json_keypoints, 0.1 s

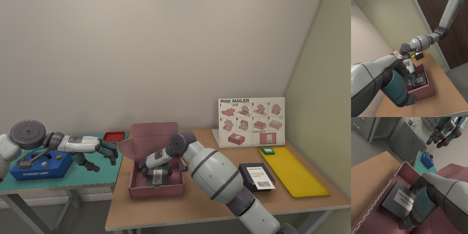R 678 182 44, 21 5 -98, -20 98 1, 97, tips 22 -1 154, 29 117 155, 6 116 154. L 567 359 200, 15 -32 -94, -39 85 -35, 50, tips 21 -23 153, 30 -93 154, 6 -93 155. Base. Head 9 32. Camera 193 15 686, 83 14 -53, 16 -99 0
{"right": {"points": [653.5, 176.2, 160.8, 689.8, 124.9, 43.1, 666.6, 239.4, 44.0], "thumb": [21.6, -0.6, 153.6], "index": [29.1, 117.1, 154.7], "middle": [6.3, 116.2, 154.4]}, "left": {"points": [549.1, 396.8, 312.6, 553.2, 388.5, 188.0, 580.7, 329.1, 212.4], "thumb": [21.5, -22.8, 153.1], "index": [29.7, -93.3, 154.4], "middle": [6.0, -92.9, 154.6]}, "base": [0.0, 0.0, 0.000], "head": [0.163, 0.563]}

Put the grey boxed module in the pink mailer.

{"right": {"points": [653.4, 176.4, 161.8, 688.4, 131.7, 44.2, 667.9, 232.7, 44.9], "thumb": [21.6, 0.4, 153.6], "index": [29.2, 116.7, 154.7]}, "left": {"points": [548.8, 396.5, 313.0, 553.2, 388.3, 188.4, 580.6, 328.8, 212.8], "thumb": [21.3, -22.6, 153.1], "index": [29.7, -93.4, 154.4]}, "base": [0.1, 0.0, 0.000]}
